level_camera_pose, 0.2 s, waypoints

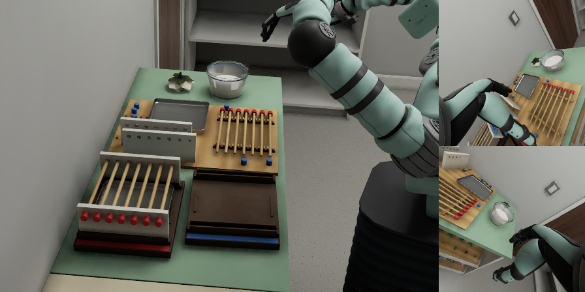R 335 701 1667, -2 100 0, -92 -1 39, 60, tips 13 4 105, 18 76 106, 3 76 105. L 190 564 1372, 0 100 0, 91 0 -41, 81, tips 13 10 103, 18 -89 104, 3 -90 105. Base. Camera 890, 2 54 84, 100 -4 0
R584675667498600500408499539060t500500500i500500500m500500500 L547641593500600500591500459081t500500500i500500500m500500500 B500500500

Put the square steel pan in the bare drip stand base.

R572678663494600501407494538040t500512500i500490500m500488500
